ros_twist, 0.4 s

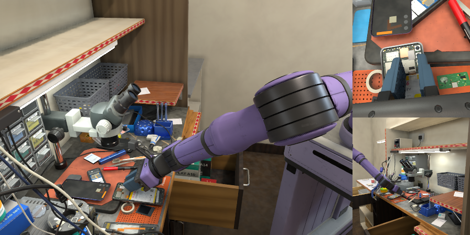R 840 -467 48, 62 -50 -60, -62 -78 0, 21. Camera 1083 171 646, -48 -73 -48, -83 55 -1

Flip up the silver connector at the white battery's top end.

twist: {linear: {x: 0.018, y: -0.017, z: -0.008}, angular: {x: 0.30, y: 0.39, z: 0.00}}
gripper: {position: 0.021}
